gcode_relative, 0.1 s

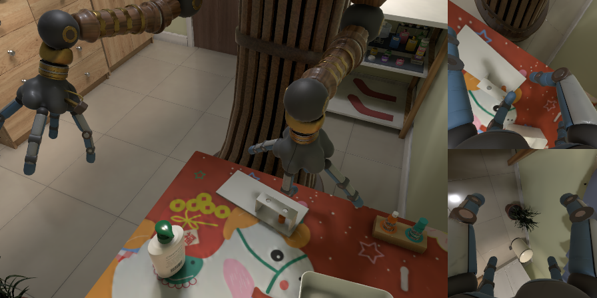R 707 -300 199, 50 -5 -87, 54 -76 35, 195, tips 0 -110 179, 110 0 179, 0 109 179, -110 0 179. L 414 261 119, -23 4 -97, -96 13 23, 50, tips 0 34 178, 146 0 157, 0 -35 179, -146 0 157. Base. Camera 1004 375 762, -63 -36 -69, -50 87 0

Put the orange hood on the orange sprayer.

T2 G91 G1 X-0.2 Y-0.3 Z-1.4 A-0.3 B0.3 C-0.3 S49.4
